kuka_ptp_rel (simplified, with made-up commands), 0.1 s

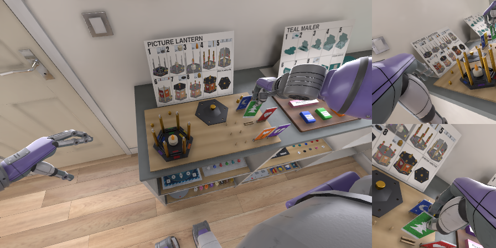R joints 110 95 -121 126 -149 54 -109, 374 -420 986, 4 -10 -99, 95 -31 7, 0, tips 15 40 125, 24 54 126, 7 55 126, -10 41 58. L joints 3 32 16 119 85 -72 -35, 365 207 994, 12 -45 -88, -67 62 -41, 96, tips 15 12 123, 21 -106 124, 4 -106 125, -13 -107 122. Torso joints 516. Base. Head -21 55. Camera 97 -26 1401, 54 -20 -82, -35 -94 0

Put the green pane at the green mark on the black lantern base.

R: PTP_REL {A1 -0.44, A2 -6.83, A3 1.37, A4 0.57, A5 2.91, A6 10.74, A7 11.83}
R: SET_ring({ring_x 0.0, ring_y 0.8, ring_z -1.6})
L: PTP_REL {A1 -0.13, A2 -0.01, A3 0.08, A4 0.17, A5 0.00, A6 0.01, A7 0.03}
